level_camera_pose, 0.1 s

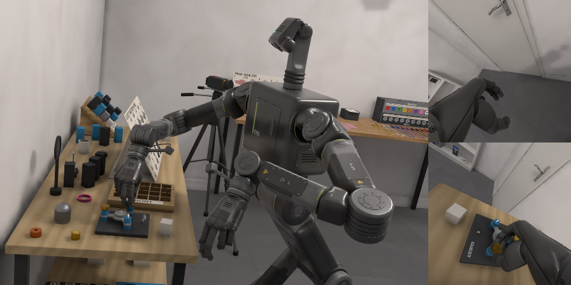R -188 623 1373, 0 100 0, -21 0 -98, 18, tips 14 29 124, 23 64 125, 6 62 125, -10 41 57, -21 41 52. L 77 557 1007, 0 100 0, 50 0 86, 45, tips 15 -17 124, 24 -77 126, 7 -76 126, -10 -40 66, -22 -39 60. Base. Camera 690, 4 27 96, 99 -14 0
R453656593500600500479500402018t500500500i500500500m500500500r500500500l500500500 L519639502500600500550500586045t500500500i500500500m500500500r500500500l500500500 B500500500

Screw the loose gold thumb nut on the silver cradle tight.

R453656593500600500442500418004t503520494i499492497m500491496r499501499 Li500501499m500500499
